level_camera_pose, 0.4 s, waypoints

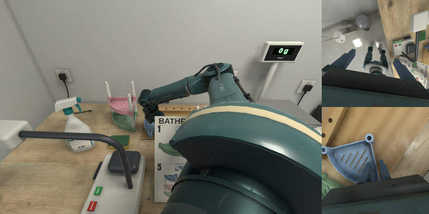R -9 520 587, 25 94 24, 69 0 -72, 24. L -374 51 17, 0 100 0, 52 0 85, 110. Base. Head -58 34. Camera 568, 0 57 82, 100 0 0
R498630397525594524569500428024 L407513254500600500552500585110 B500500500 E500500

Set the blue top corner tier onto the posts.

R498634397525594524569500428024 E501500
